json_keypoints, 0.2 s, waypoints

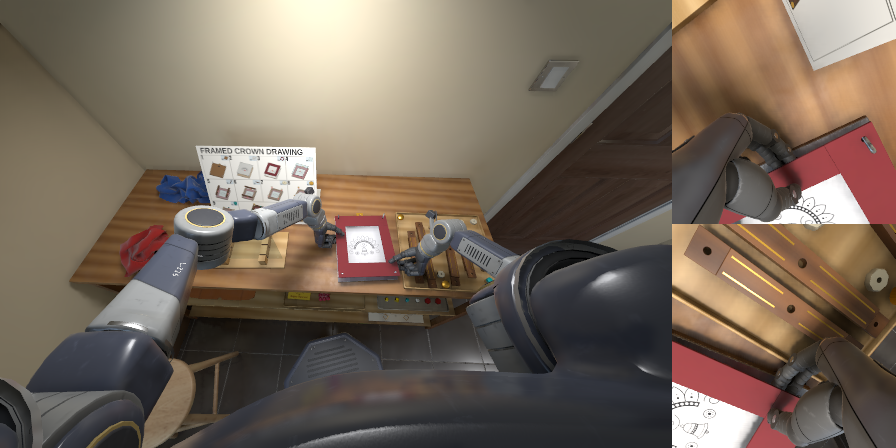R 356 -287 840, 19 79 -59, -29 -53 -80, 13, tips 14 32 125, 24 62 126, 6 59 123, -10 41 59, -22 40 54. L 506 -121 839, -7 -80 -60, 3 -60 80, 14, tips 15 -32 125, 24 -62 126, 7 -60 126, -10 -41 60, -22 -40 54. Base. Head -13 57. Camera 101 -17 1577, 52 -12 -84, -22 -97 0
{"right": {"points": [333.1, -381.1, 911.1, 360.7, -278.0, 853.8, 351.1, -295.5, 827.2], "thumb": [14.0, 31.8, 124.6], "index": [24.1, 61.7, 125.6], "middle": [6.0, 58.5, 123.4], "ring": [-9.9, 41.5, 59.0], "little": [-21.9, 40.5, 53.6]}, "left": {"points": [514.6, -25.0, 911.2, 506.1, -131.0, 853.0, 505.1, -110.5, 825.8], "thumb": [15.1, -31.9, 124.7], "index": [24.3, -61.6, 125.8], "middle": [6.6, -60.5, 125.8], "ring": [-10.4, -40.9, 60.0], "little": [-22.1, -40.5, 53.6]}, "base": [0.0, 0.0, 0.000], "head": [-0.227, 1.000]}

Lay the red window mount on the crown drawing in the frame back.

{"right": {"points": [332.5, -381.8, 910.8, 360.5, -278.5, 853.6, 350.2, -297.5, 825.4], "thumb": [14.6, 32.5, 124.9], "index": [23.4, 60.4, 125.7], "middle": [6.0, 66.1, 125.5], "ring": [-9.9, 40.9, 63.1], "little": [-21.3, 39.4, 56.7]}, "left": {"points": [514.9, -25.0, 911.8, 506.4, -130.8, 853.5, 505.4, -110.9, 827.0], "thumb": [15.1, -33.1, 124.7], "index": [23.8, -60.7, 125.7], "middle": [6.6, -60.1, 125.7], "ring": [-10.4, -41.1, 61.7], "little": [-21.4, -39.4, 56.7]}, "base": [-0.2, 0.0, 0.000], "head": [-0.225, 0.999]}
